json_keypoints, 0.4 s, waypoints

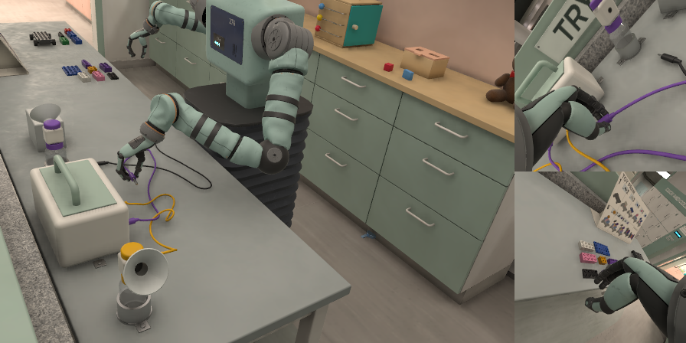R 133 -564 117, 0 0 -100, 68 -74 0, 26, tips 13 20 104, 18 59 105, 4 59 105. L 454 178 52, 0 0 -100, -100 0 0, 8, tips 10 -29 104, 18 -49 105, 4 -50 105. Base. Camera 832 1183 708, -53 -68 -51, -82 56 11
{"right": {"points": [133.7, -564.6, 236.9, 117.6, -547.4, 116.9, 149.1, -581.5, 116.8], "thumb": [12.7, 19.8, 104.5], "index": [18.0, 58.9, 105.0], "middle": [3.6, 58.8, 105.3]}, "left": {"points": [454.2, 178.3, 172.1, 439.6, 178.1, 52.1, 468.1, 178.2, 52.0], "thumb": [9.6, -28.5, 103.6], "index": [17.9, -48.7, 104.8], "middle": [3.9, -50.4, 104.9]}, "base": [0.0, 0.0, 0.000]}

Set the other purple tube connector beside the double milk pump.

{"right": {"points": [133.5, -564.8, 236.8, 117.5, -547.5, 116.9, 148.9, -581.5, 116.7], "thumb": [12.2, 19.3, 104.7], "index": [18.1, 59.6, 105.6], "middle": [3.6, 58.7, 105.3]}, "left": {"points": [453.6, 177.3, 161.3, 443.6, 178.6, 41.3, 463.6, 178.6, 41.3], "thumb": [16.2, -50.2, 94.5], "index": [16.6, -35.5, 98.6], "middle": [3.8, -42.1, 101.1]}, "base": [-0.1, 0.2, 0.000]}
